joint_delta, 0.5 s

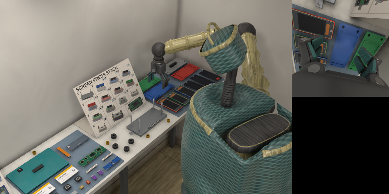R joints 109 39 64 102 103 74 -50, 752 -149 104, -1 0 -100, 95 31 -1, 98. Torso joints 642. Base. Camera -717 855 1306, 68 -43 -59, -52 -85 1

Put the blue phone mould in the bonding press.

R458502483444474470451500 B500500500
